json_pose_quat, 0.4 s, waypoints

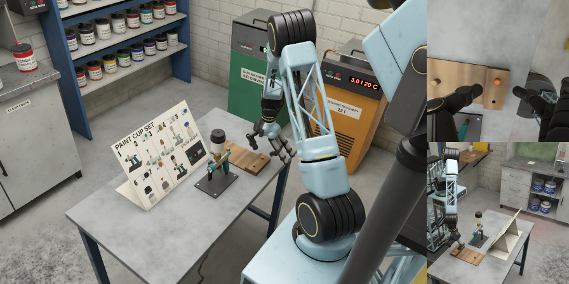R 493 -422 73, 0 0 -100, -99 -12 0, 59, tips 0 -42 166, 30 125 157, 0 40 169, -30 123 159. Base. Camera -54 656 1064, 48 -62 -62, -78 -63 2
{"arm": {"position": [0.493, -0.422, 0.073], "rotation": [0.001, -0.749, 0.662, 0.002], "gripper": 0.059, "thumb": [0.000, -0.042, 0.166], "index": [0.030, 0.125, 0.157], "middle": [0.000, 0.040, 0.169], "ring": [-0.030, 0.123, 0.159]}, "base": [0.000, 0.000, 0.000]}

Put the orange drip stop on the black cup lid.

{"arm": {"position": [0.493, -0.422, 0.060], "rotation": [0.001, -0.751, 0.661, 0.001], "index": [0.030, 0.124, 0.157], "ring": [-0.030, 0.125, 0.156]}}
